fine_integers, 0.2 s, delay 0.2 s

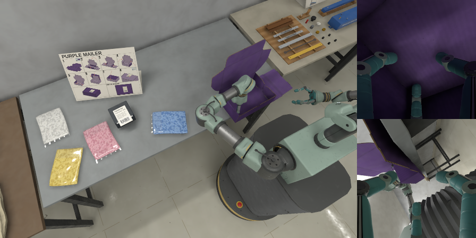R 313 -335 812, 50 85 -14, -79 39 -47, 73, tips 0 -45 147, 38 22 146, -38 22 147. L 441 51 817, 0 1 -100, 4 -100 -1, 73, tips 0 44 146, 38 -22 146, -39 -22 146. Base. Camera 26 657 1978, 39 -20 -90, -46 -89 0
31257,-33471,81165,-11976,12466,4081,7251,0,-4458,14679,3822,2217,14635,-3808,2203,14668,44054,5130,81716,-31354,-668,26,7270,0,4415,14645,3781,-2235,14609,-3898,-2245,14629,0,0,0

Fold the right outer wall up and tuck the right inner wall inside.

34509,-32715,80082,-12430,12416,4008,7263,0,-4528,14687,3790,2175,14630,-3873,2225,14698,43976,5170,80698,-31412,-636,-16,7243,0,4467,14660,3986,-2139,14811,-3713,-2146,14800,12,4,2
